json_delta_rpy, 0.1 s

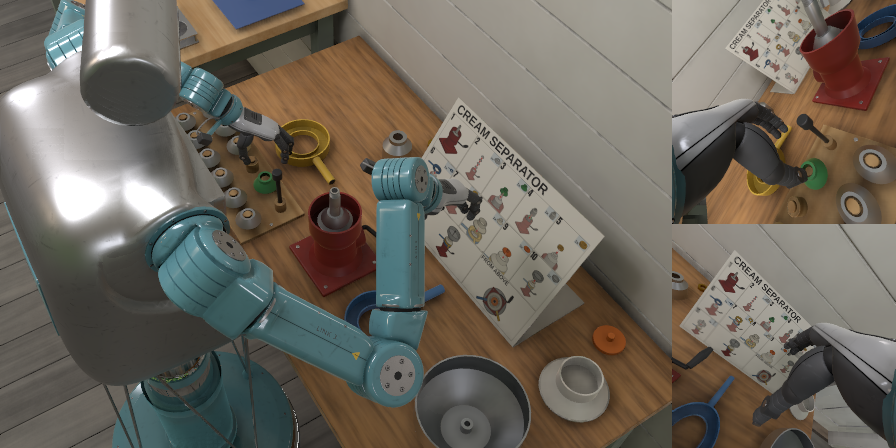R 480 -207 290, 0 0 -100, 100 0 0, 96, tips 15 -12 123, 21 106 124, 4 106 125. L 349 228 123, 3 -1 -100, -90 44 -3, 64, tips 15 -7 124, 21 -87 126, 4 -86 126. Base. Camera -68 -804 1333, 30 53 -80, 86 -51 -1

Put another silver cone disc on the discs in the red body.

{"left": {"position": {"x": -13.2, "y": 16.7, "z": -10.8}, "rotation": {"roll": 0.1, "pitch": 0.1, "yaw": -0.8}}}
